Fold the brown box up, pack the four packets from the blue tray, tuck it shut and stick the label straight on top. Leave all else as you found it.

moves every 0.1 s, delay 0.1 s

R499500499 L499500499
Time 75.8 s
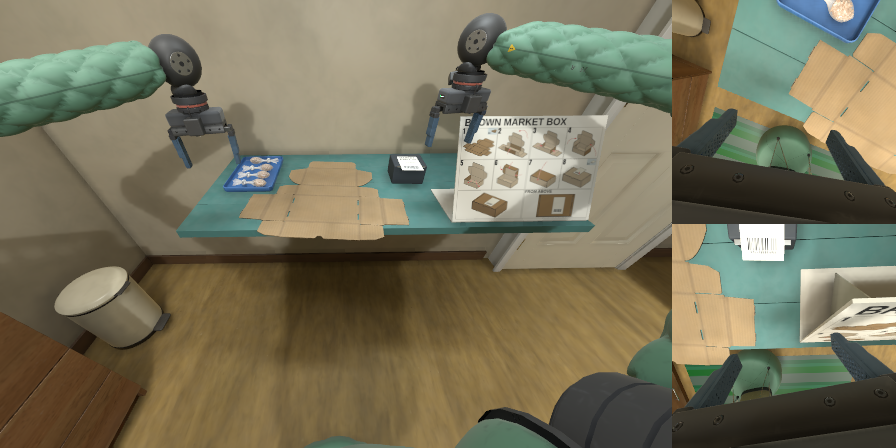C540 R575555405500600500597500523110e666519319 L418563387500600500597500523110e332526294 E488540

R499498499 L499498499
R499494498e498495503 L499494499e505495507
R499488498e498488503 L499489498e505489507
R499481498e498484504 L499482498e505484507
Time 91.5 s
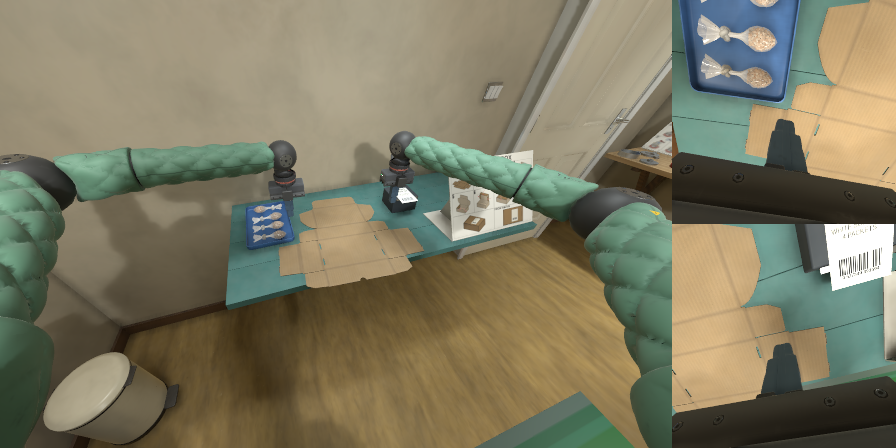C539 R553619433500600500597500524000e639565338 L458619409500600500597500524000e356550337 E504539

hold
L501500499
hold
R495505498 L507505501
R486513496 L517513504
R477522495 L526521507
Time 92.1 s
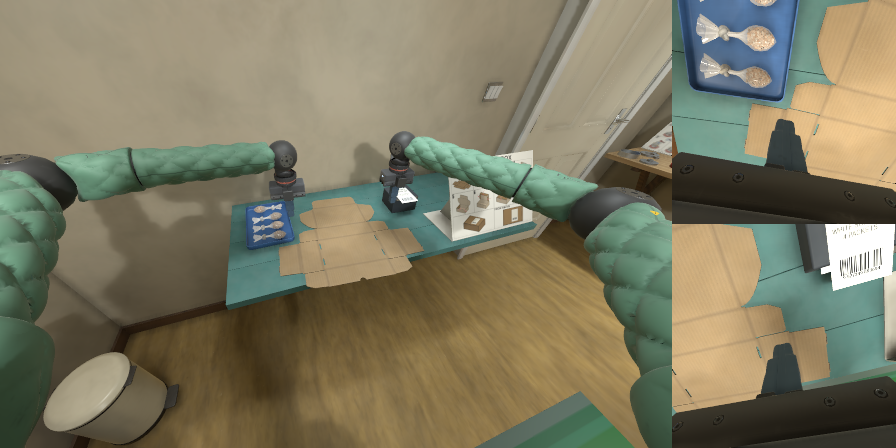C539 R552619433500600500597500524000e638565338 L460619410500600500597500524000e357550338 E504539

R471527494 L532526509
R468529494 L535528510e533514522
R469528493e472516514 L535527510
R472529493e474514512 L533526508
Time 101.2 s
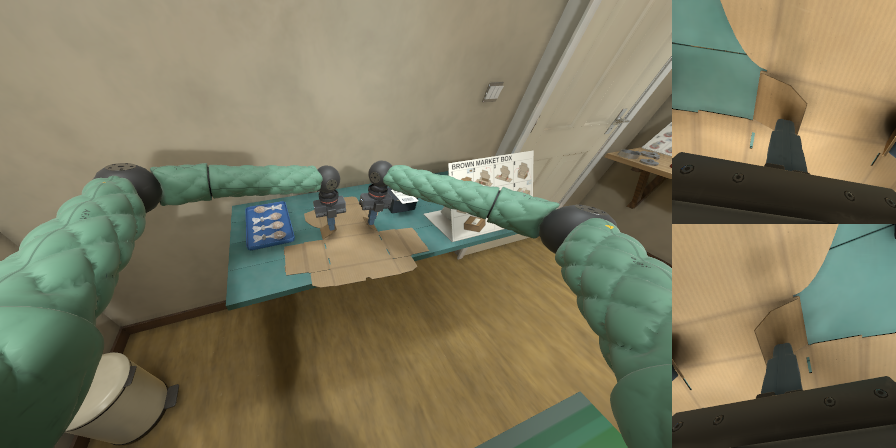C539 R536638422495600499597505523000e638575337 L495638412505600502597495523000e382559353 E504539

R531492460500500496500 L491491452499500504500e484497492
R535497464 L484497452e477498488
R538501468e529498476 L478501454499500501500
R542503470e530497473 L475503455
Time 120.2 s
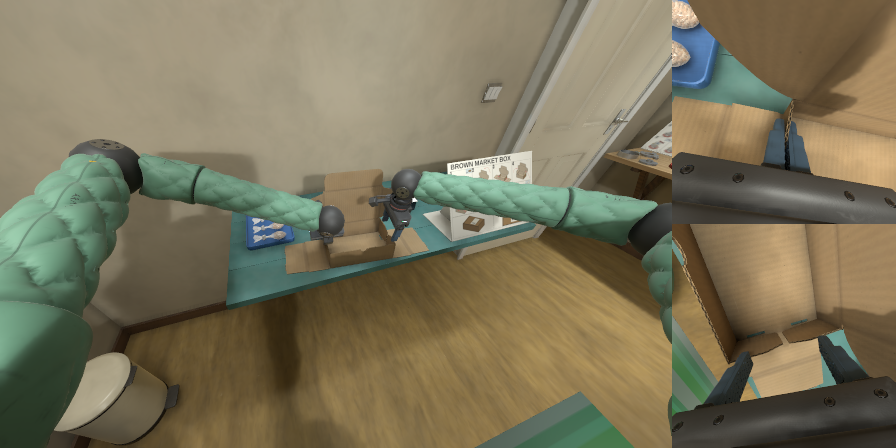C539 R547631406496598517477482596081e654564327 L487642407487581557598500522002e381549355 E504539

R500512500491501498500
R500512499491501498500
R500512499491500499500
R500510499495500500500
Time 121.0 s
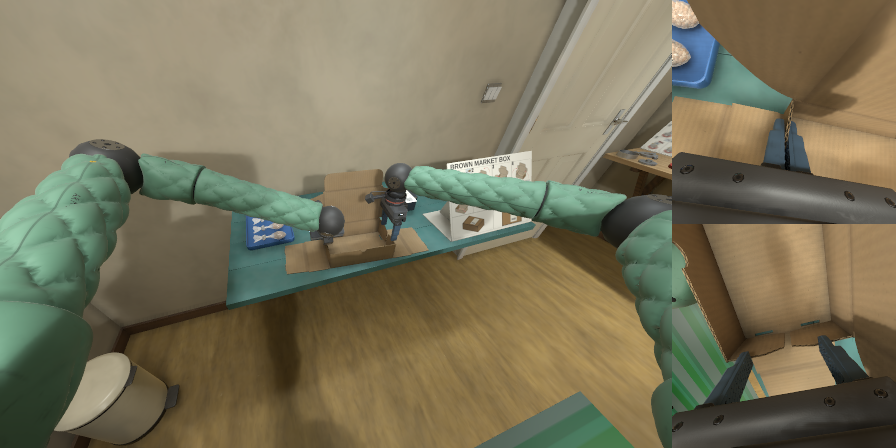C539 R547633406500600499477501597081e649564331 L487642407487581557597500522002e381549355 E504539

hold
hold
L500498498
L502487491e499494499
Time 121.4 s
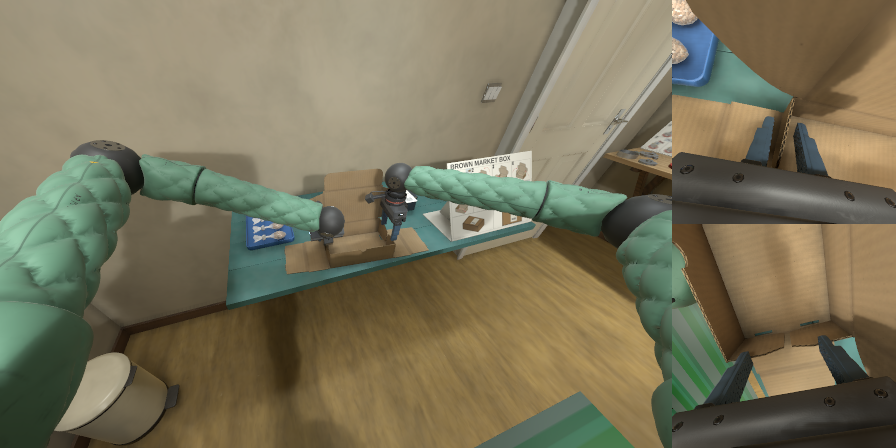C539 R547633406500600500477500597081e649564331 L487643406487582556597500522026e381549355 E504539

L503476484499500500497e495487497
Re492503507 L498472479495500499500e489485494
L489474478491500498500e480486488
L481482481487500497496
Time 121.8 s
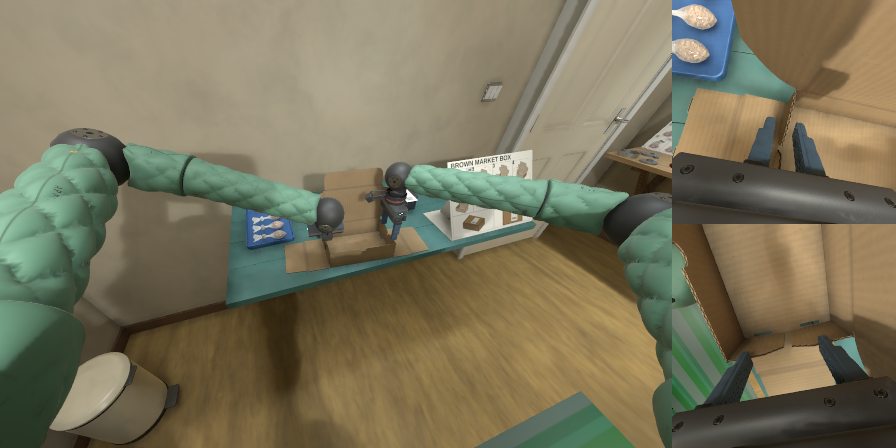C539 R547633407500600500477500597081e649563331 L486631398489586550597500522023e376541352 E504539

L475492484484500497492
L472496487482500497500
L469499487482500497495
L466505487484499497500e468505478
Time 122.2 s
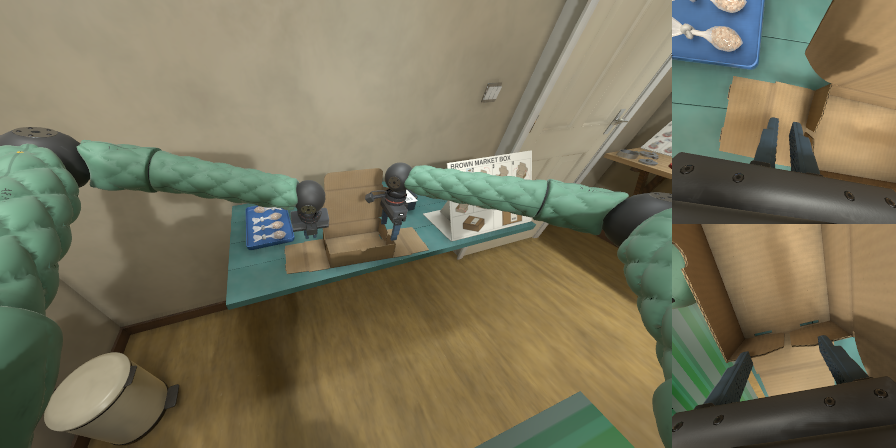C539 R547633407500600500477500597081e649563331 L475629393493595530598500522010e366540345 E504539

L462511487484499497497e469508477
L461519488486500497500e469513476
L462524490489500497495e472516477
L466523492491500498500e478515481
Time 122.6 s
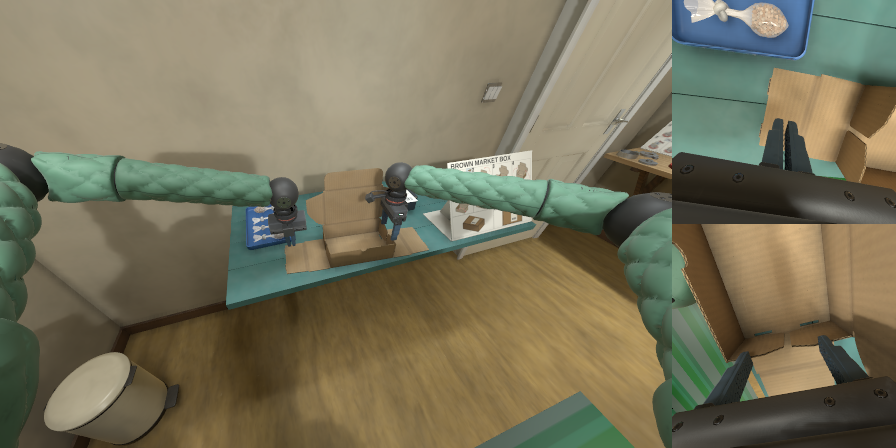C539 R547633407500600500477500597081e649563331 L459635387498600509597500522000e352543335 E504539

L473520493493500499500e486512487
L486512495496500500500
L496504498
hold
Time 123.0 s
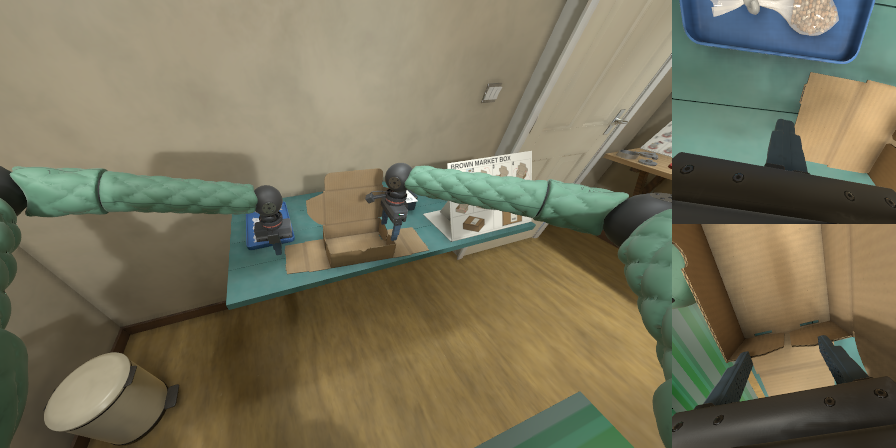C539 R547633406500600500477500597081e649563331 L449642385500600500597500522000e345547328 E504539

hold
L500508499
L500516498
L501519498
L502517498500499500500
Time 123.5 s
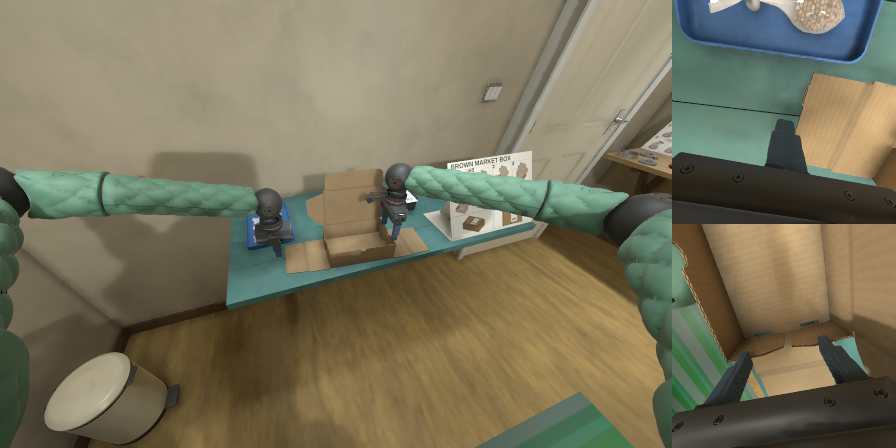C539 R547633407500600500477500597081e649563331 L449645385500600500597500522000e345549328 E504539

L503513498
L504508499
L507503501
L510502501
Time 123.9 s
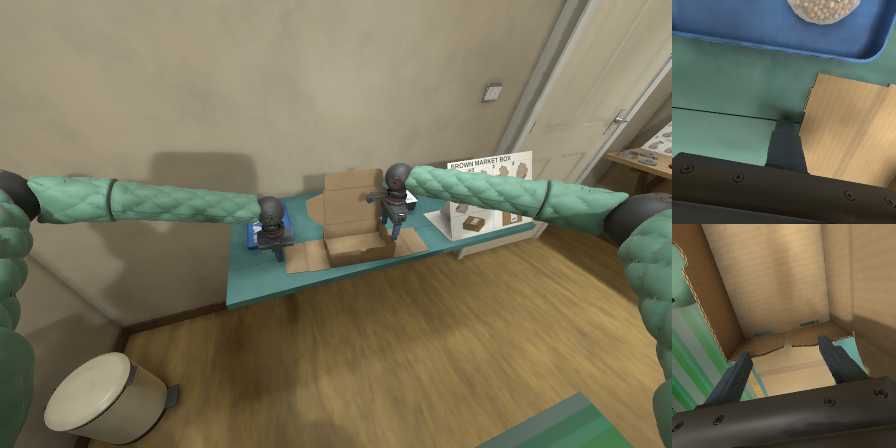C539 R547633407500600500477500597081e649563331 L450651385500600500597500523000e346552330 E504539

L508502501
L505500500
L504495500501500497500
L504488500501500494500e492498492
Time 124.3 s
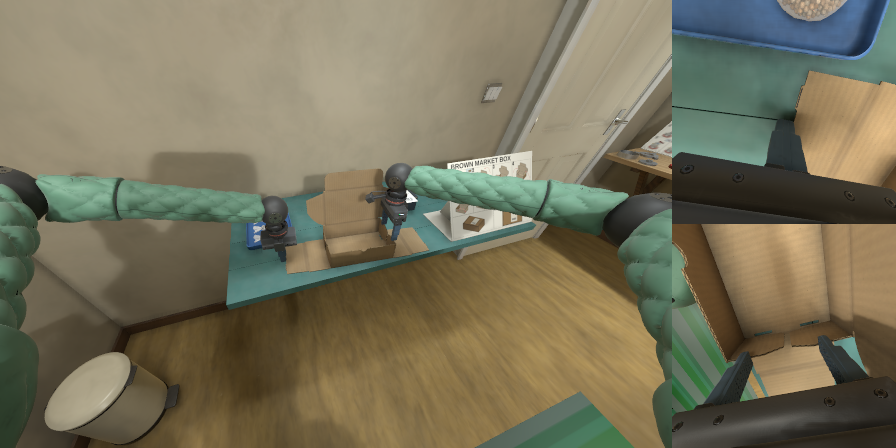C539 R547633407500600500477500597081e649563331 L452651385500600500597500523000e348552331 E504539

L505483500502500493500e491498491
L508481501502500493500e492499492
L511481502502500493500e495498495
L515481503502500492500
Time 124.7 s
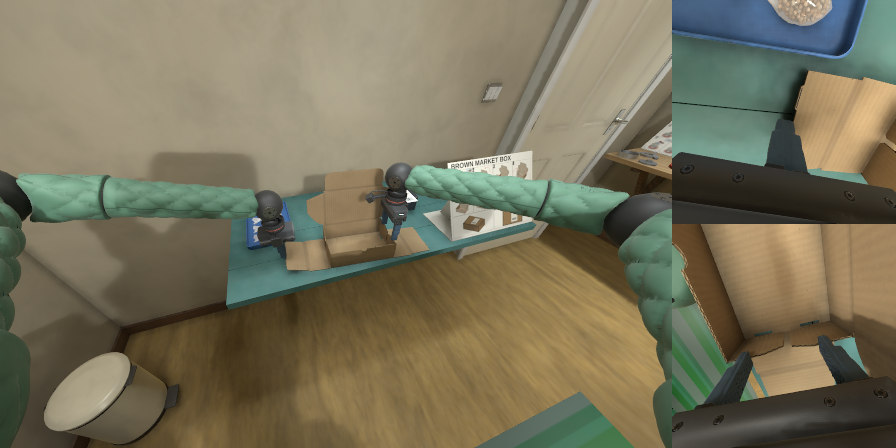C539 R547633407500600500477500597081e649563331 L453644385508600502597491523000e344550327 E504539

L519485503502500491500
L521491503502500491500
L524498503502500491500
R500510497499500500500 L524503504502500491500
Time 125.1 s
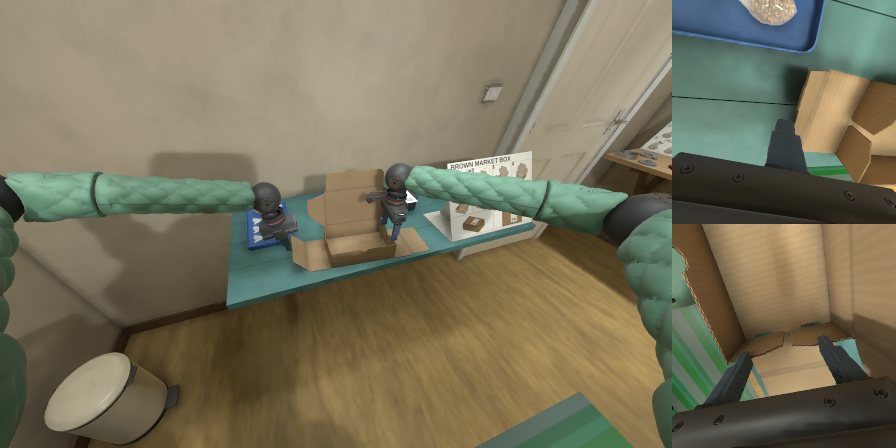C539 R547633407500600499477501597081e649563331 L461637387522598505595478523000e344551327 E504539

L515503502501500494500
L506501500
hold
hold
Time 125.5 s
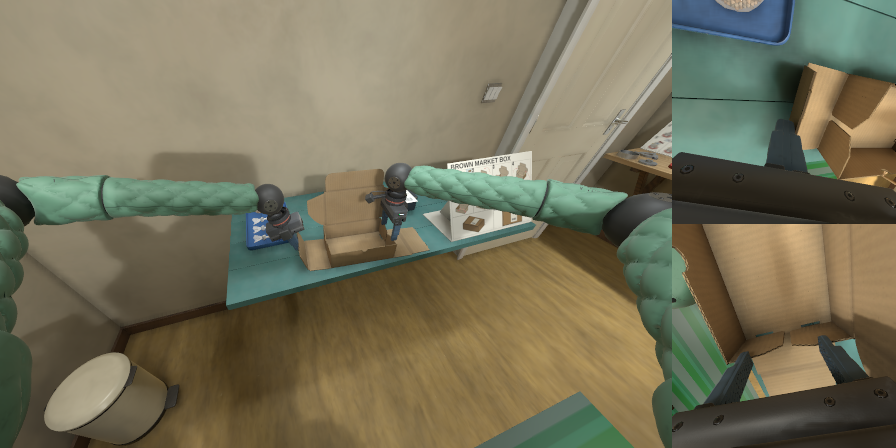C539 R547633406500600499477501597081e649563331 L466638388528596506593471523000e344553327 E504539

L503511499501500496500
L505522500502500492500e495516495
R500510498 L505526500502500492500e498517497
L506526501502500494500
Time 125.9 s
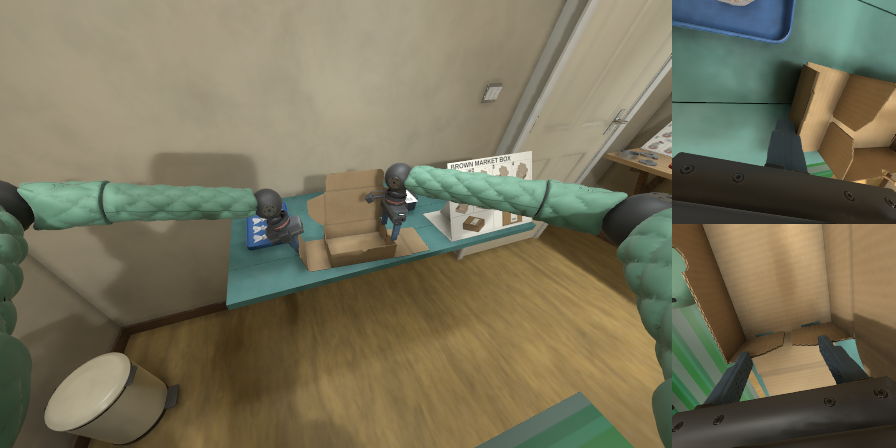C539 R547633407500600499477501597081e649563332 L467641388534594508591465522000e343555326 E504539

L508527501500500497500
L511525501499500499500
L513519502500500498500
R501502501 L500496501500500500510 B500500500
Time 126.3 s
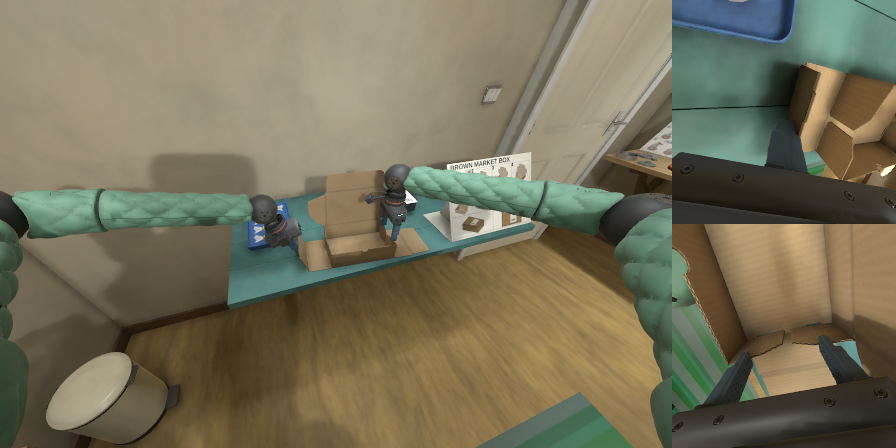C539 R547634408500600499477501597081e648564333 L467645390541591510588458521000e341559325 E504539

R502502499 L491481498501500502505
L496491497501500501500
L502498498
hold
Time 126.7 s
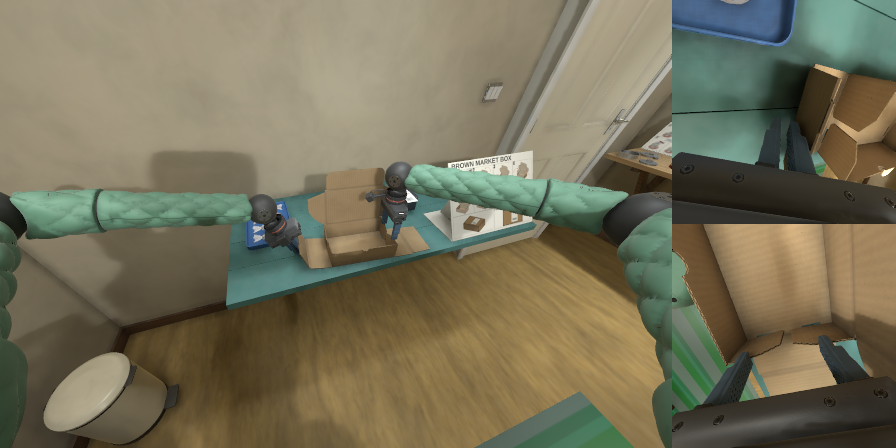C539 R548633406500600499477501597082e649563331 L467643389541591510588458521000e341558322 E504539

hold
R501506499
R501509499
R502511499
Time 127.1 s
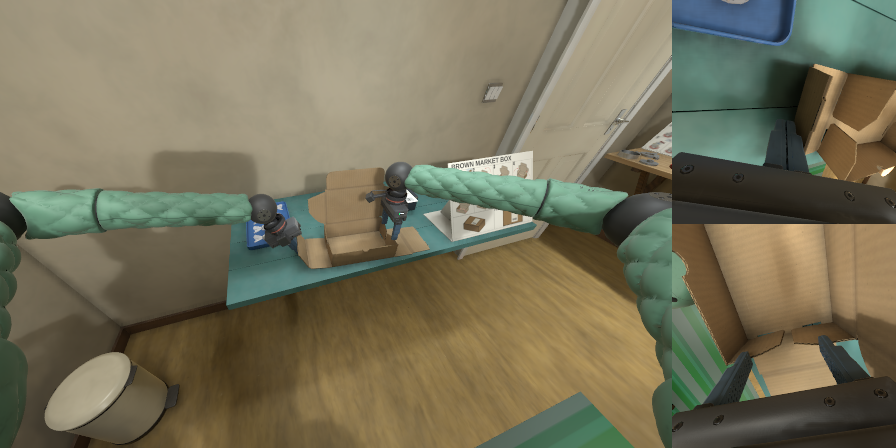C539 R548633407500600498477501597082e649563331 L467643389541591510588458521000e340558322 E504539

R502513499 L501502499
R502513499 L502506500
L504510501
L505512501499500500500
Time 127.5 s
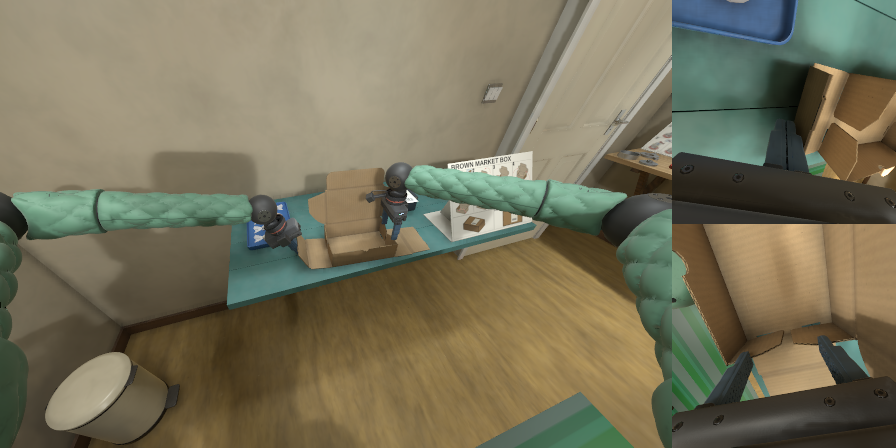C539 R548633407500600499477501597081e649564332 L467644389541591510588458521000e341559323 E504539

R503513499 L505511501e507504507
L506507501500500501500
L507503500
L507496500500500498500
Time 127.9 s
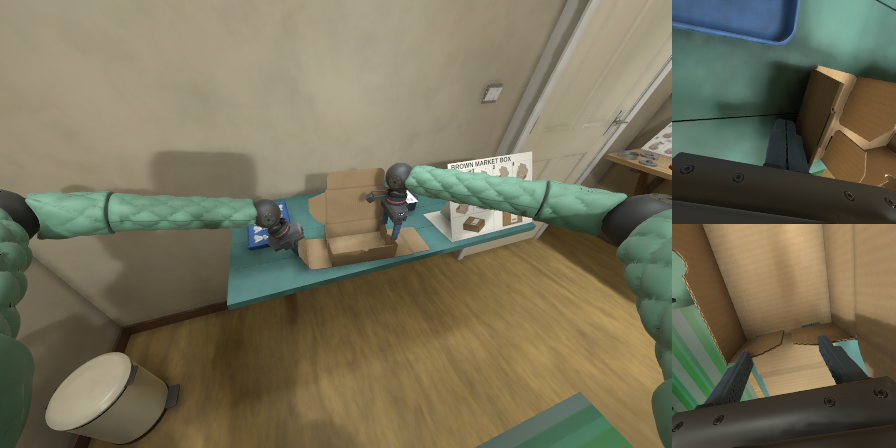C539 R548634407499600499477501597080e649564331 L469649390540591510589459521000e343560326 E504539

L506488500501500495500
L508483501502500493500
L510481501502500491500
L513481502502499490500
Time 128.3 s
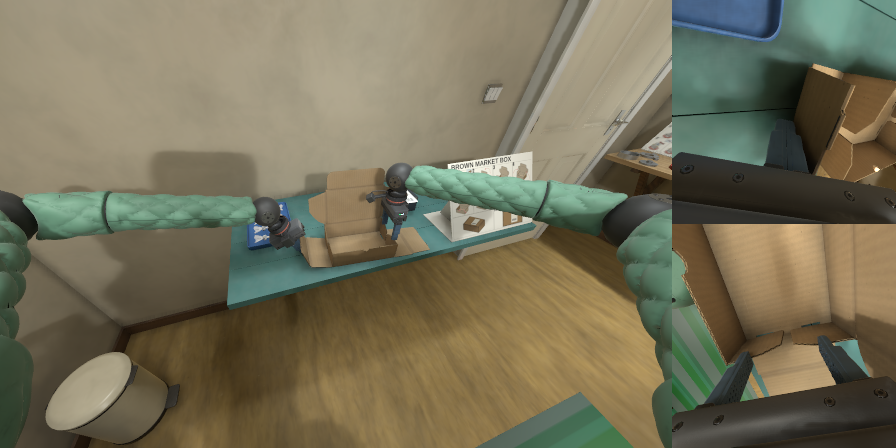C539 R548634407500600499477501597080e649564331 L471644390546588511586453520000e342560325 E504539

L516482503503500489507
L519485503503500488500e500506499
L518489503503500489532
L515491503503500490500
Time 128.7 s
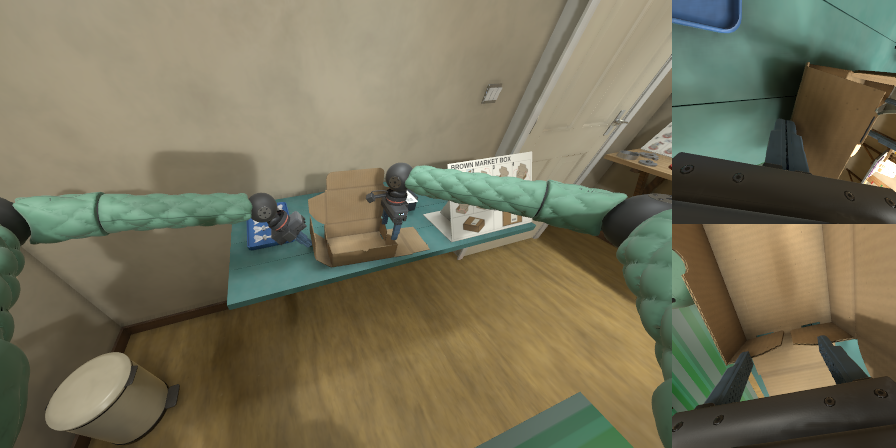C539 R548633407500600499477501597080e649564331 L478636392561578514576438518014e340562322 E504539

L511493502502500492533
L508494501501500495500
L506495500500500497500
L505497499
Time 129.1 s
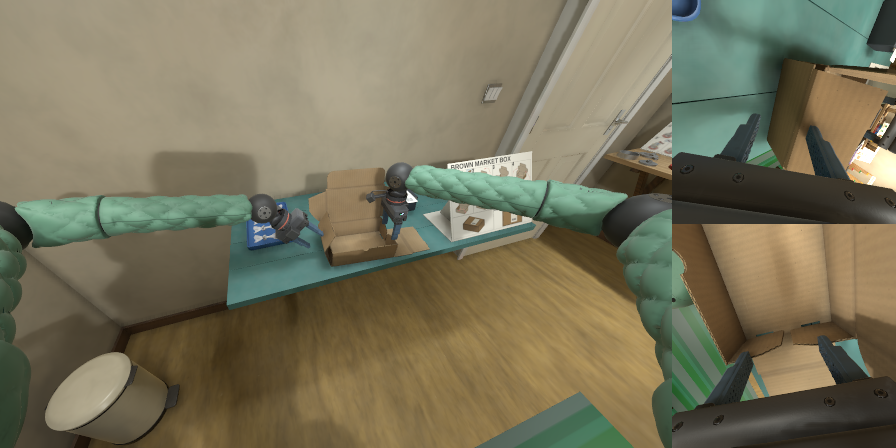C539 R548633408500600499477501597080e649564331 L482633393568572516570430517057e340563322 E504539

hold
hold
hold
hold
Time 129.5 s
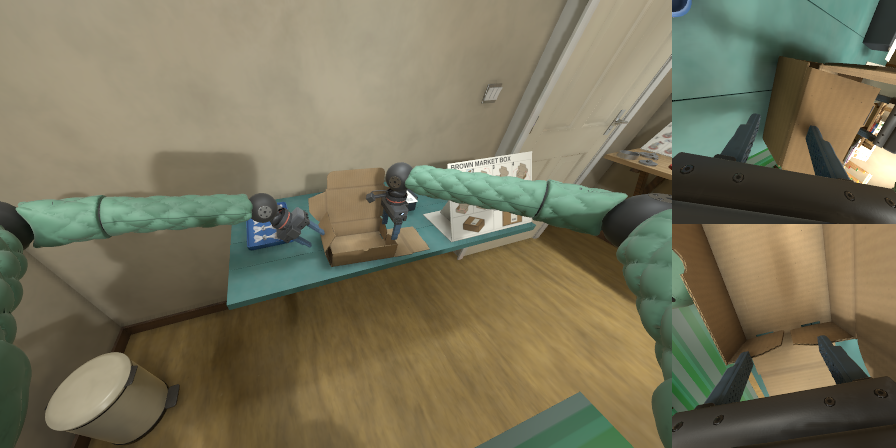C539 R548633407500600499477501597080e649564331 L482632393569571516569429517058e340564322 E504539

L508502501501500501497
L515503503500500501496
L518503503
L517503503500500502497
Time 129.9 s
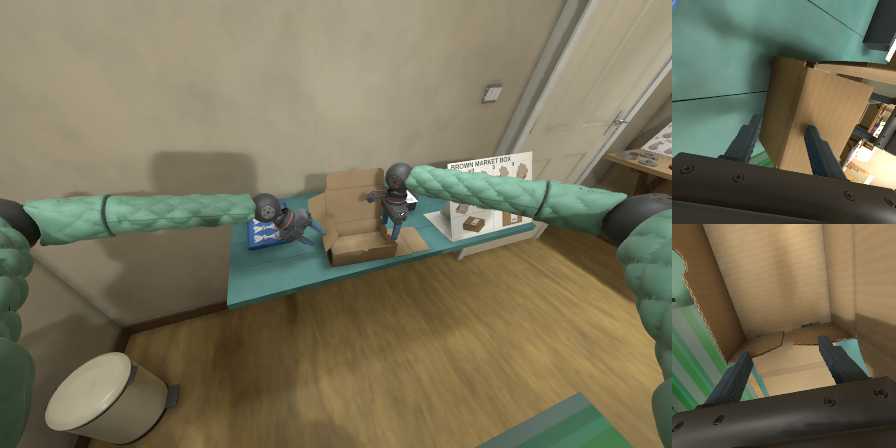C539 R548633407500600499477501597080e649564332 L486633394568571516569430517053e343564326 E504539

L515502502500500503500
L514502502499500504500
L512501501499500505500e514495514
L512500501500499506497
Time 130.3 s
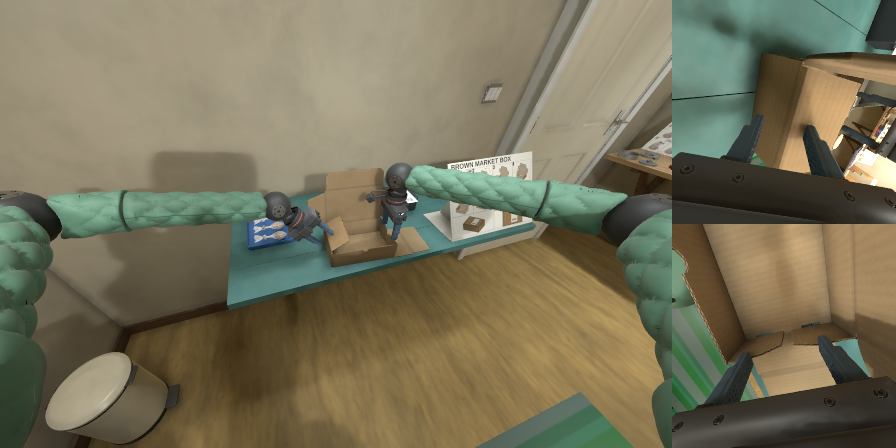C539 R548633407500600499477501597080e649564332 L491633396566574516572433517050e347564330 E504539

L509502502502497509500
L506503502504495513500
L503504502506494516500
L502505502507494517500e520487517
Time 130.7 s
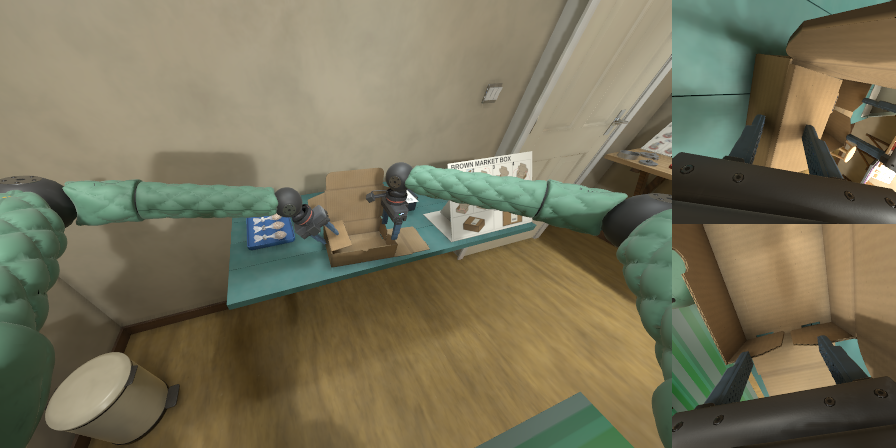C539 R548633408500600499477501597080e649564332 L495633397552583521581444519047e356557338 E504539

L501505502507495517500e523485518
L501506502506496517497
L502508502506496519500
L501508502507496519500
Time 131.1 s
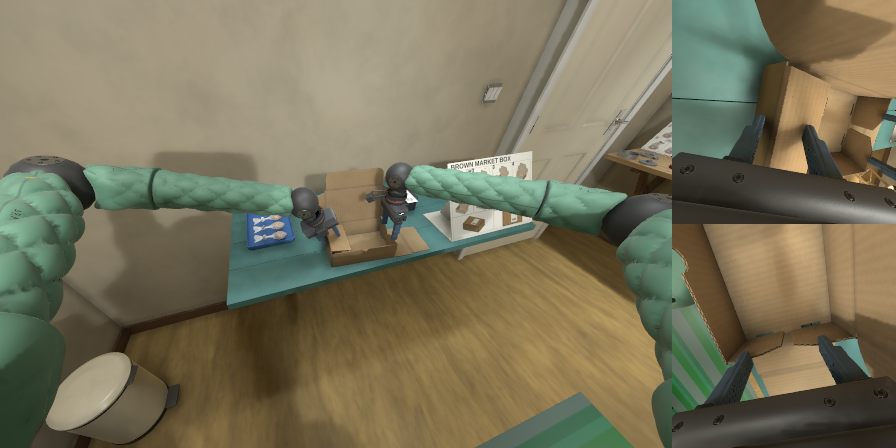C539 R548633408500600499477501597080e649564332 L495635398528590533591464521047e367551347 E504539

L501508501507497519500
L501508501507497518497e534491519
L500509502509497516500e530494516
L499512503512498514494e526501513
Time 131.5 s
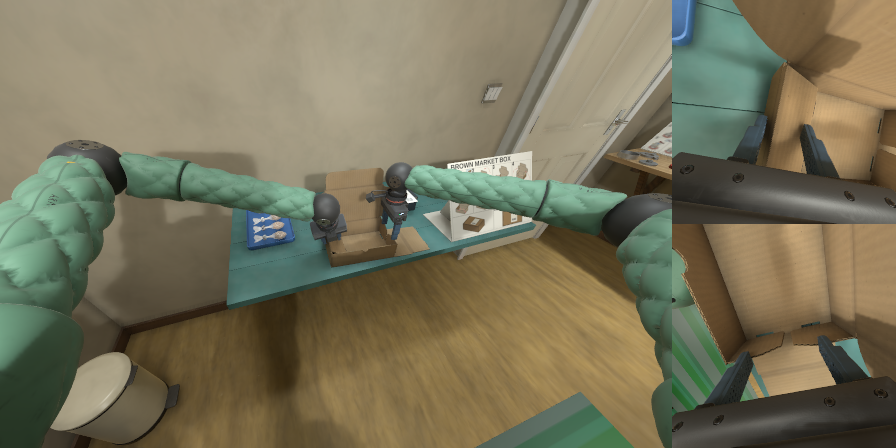C539 R548634408500600499477501597080e649564332 L495638399504591542596485523042e377547353 E504539

L498514502513499512500e523505511
L498512502513500510490e519505509
L497507501508500506500e511502505
L497505499503500502490e499505500
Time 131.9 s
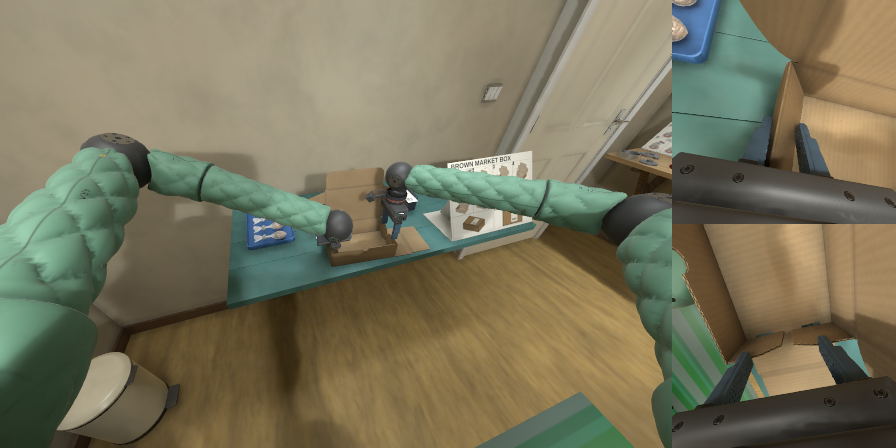C539 R548633408500600499477501597080e648564332 L493642400487580558597499523027e387546358 E504539

L494503498500500500490e493505497
L494502498500499500490e492504497
L494501498500499500480e496500498
Le494501498
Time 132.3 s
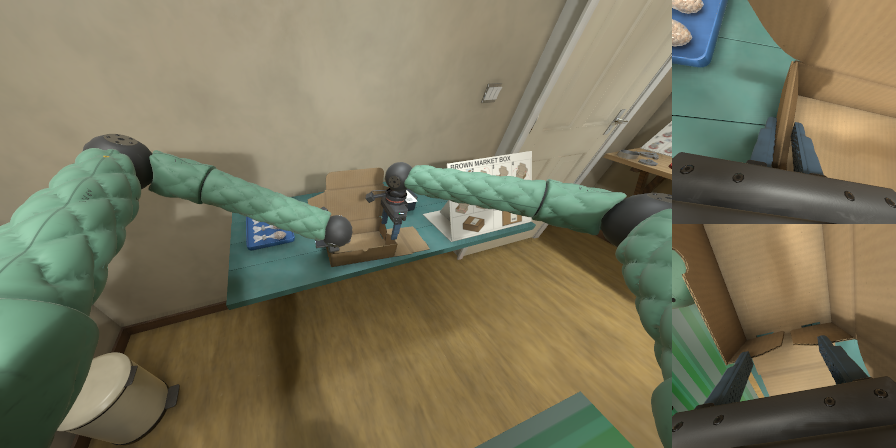C539 R547633408500600499477501597080e648564332 L492643400486579560597499523019e386547358 E504539

hold
L498501499
hold
hold
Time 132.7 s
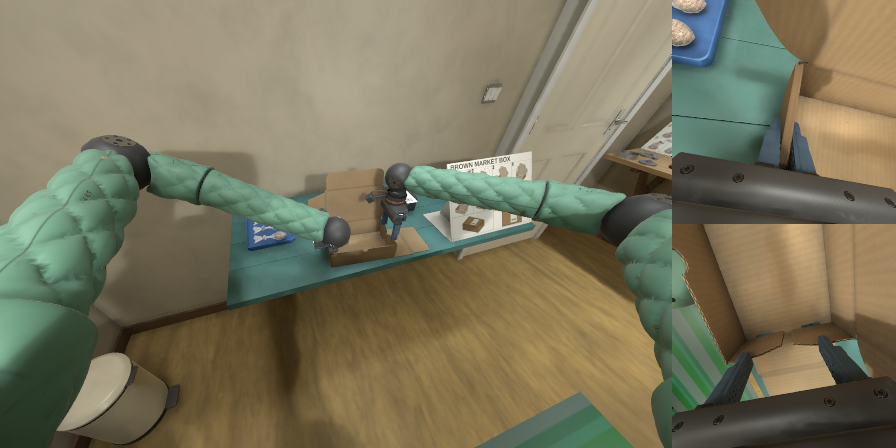C539 R547634408500600499477501597080e648564332 L491643399486579560597499523010e386547357 E504539

L498500499
hold
hold
hold
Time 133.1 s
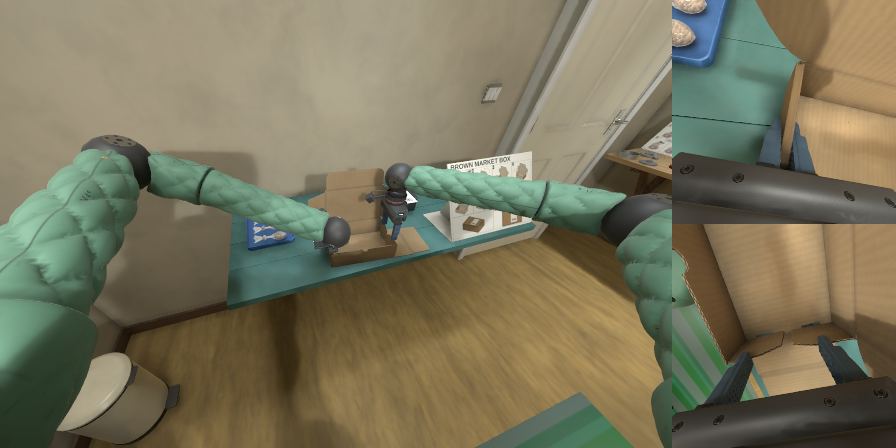C539 R547634408500600499477501597080e648564332 L491643399486579560597500523009e386547357 E504539

hold
hold
hold
hold
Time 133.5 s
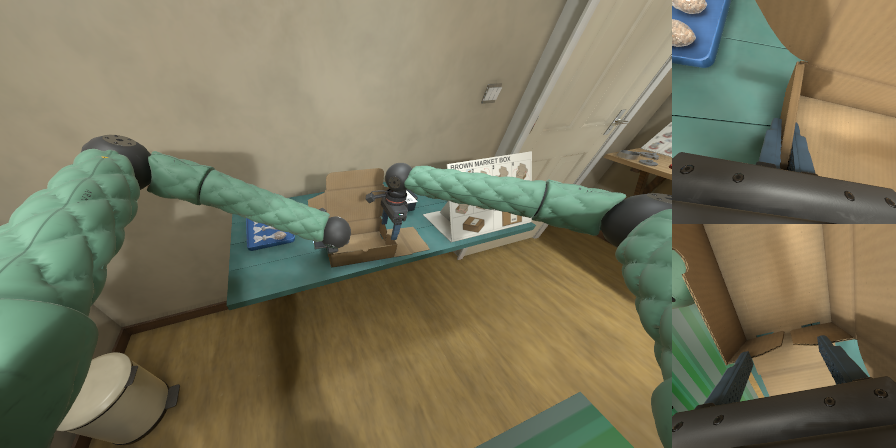C539 R547634408500600499477501597080e648564332 L491643399486579560597500523009e386547357 E504539

R504500498499502500500
R508489499499505500486
R515485500500511500500
R520489500501516500473 L501499498500500500500
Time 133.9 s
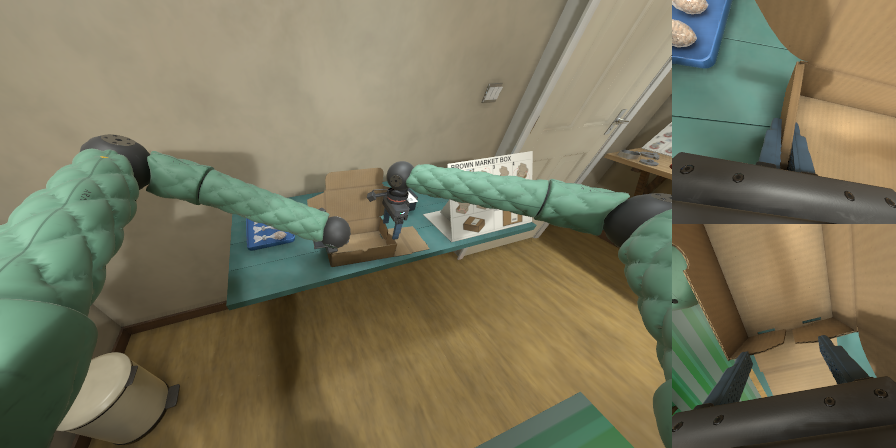C539 R549632407500600498481502598081e650563330 L490643399486579560597500524008e386547356 E504539

R522496499500517500500
R521498500500517500488e504497497
R521499501500518499500e503499497
R521498501500519499490e503501497
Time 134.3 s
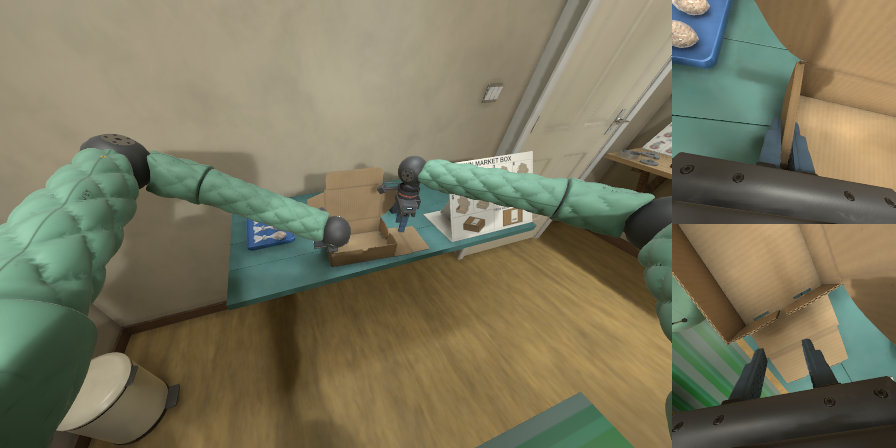C539 R559628408500600499509501600042e656560325 L490642399485579560597500524008e386546357 E504539

R520499501501518500500
R520503501501518500491
R520502502500518500500
R519504502500518500493
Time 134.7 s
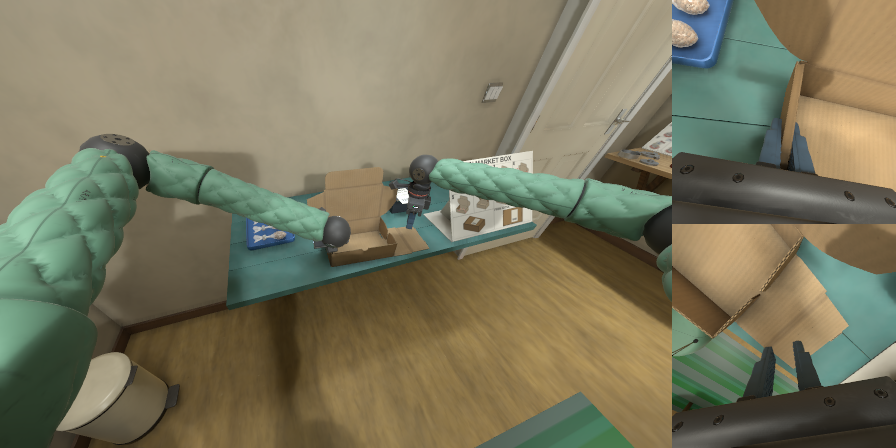C539 R567628409500600500537500593023e660561321 L490643399485579560597500523008e386546357 E504539

R517505503500518500500
R516506503500518500495
R516508503500518500500e498502502
R515509504501517500500e498502502
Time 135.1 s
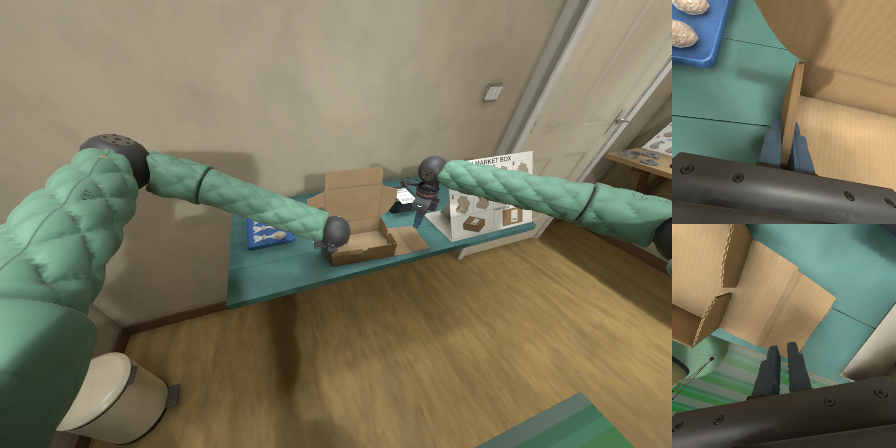C539 R575630411500600499561501579011e662562318 L490643399485579560597500524008e385547357 E504539

R515509505501518499500
R515512505500518500496
R513512505500517500500
R513513505500518500500
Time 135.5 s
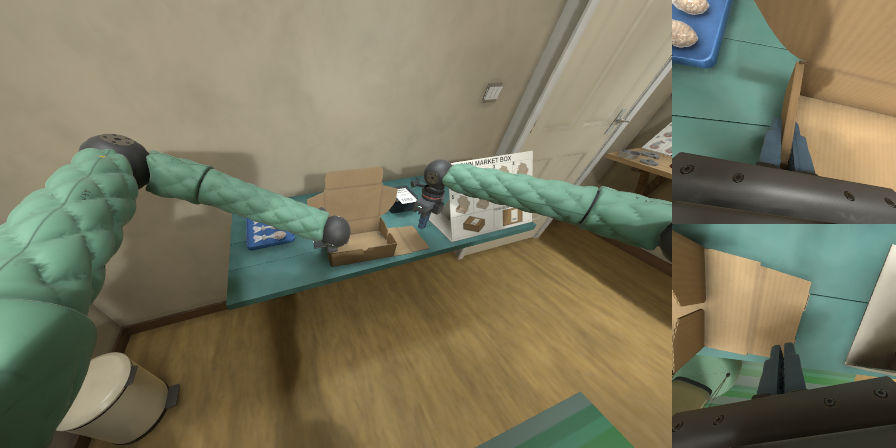C539 R580634413500600500578500562004e663563317 L490643399485579560597500524008e385547357 E504539

R512513505500518500500
R512514505500518500495
R513514506501518500500
R512512505501516500500e494505506
